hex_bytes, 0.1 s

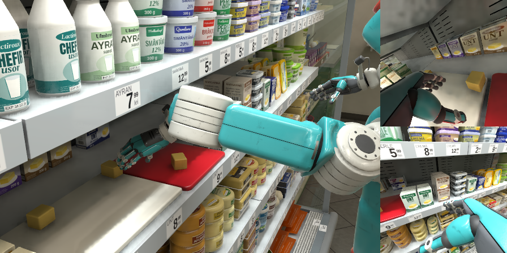R 325 271 960, -78 57 -26, -31 1 95, 63, tips 10 -8 81, 14 69 82, 3 70 83, -8 70 80, -19 69 68. L -118 349 767, -39 87 31, 84 19 51, 54, tips 10 1 82, 14 -63 83, 3 -63 83, -9 -63 80, -18 -63 71. Camera 421, 0 34 94, 100 0 0

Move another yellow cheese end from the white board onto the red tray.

8008008008008008000008008008008008008008008008008008008008008008007AD6ED80F86183C76523A800800800800800800800800800800800800800800800
